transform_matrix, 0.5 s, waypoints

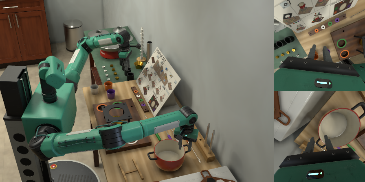R 765 -182 133, 3 -1 -100, -95 30 -3, 36. L 435 442 217, 13 -4 -99, -26 -97 0, 26. Base. Camera 552 -1348 1309, -2 81 -58, 100 4 2
right matrix: -0.296 -0.955 0.033 0.765 -0.955 0.296 -0.008 -0.182 -0.002 -0.034 -0.999 0.133; gripper: 0.036
left matrix: 0.957 -0.260 0.130 0.435 -0.258 -0.966 -0.036 0.442 0.135 0.001 -0.991 0.217; gripper: 0.026
base: 0.000 0.000 0.000

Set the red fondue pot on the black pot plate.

right matrix: -0.317 -0.947 0.047 0.770 -0.948 0.317 -0.007 -0.190 -0.008 -0.047 -0.999 0.081
left matrix: 0.957 -0.260 0.130 0.435 -0.258 -0.966 -0.036 0.443 0.135 0.001 -0.991 0.217
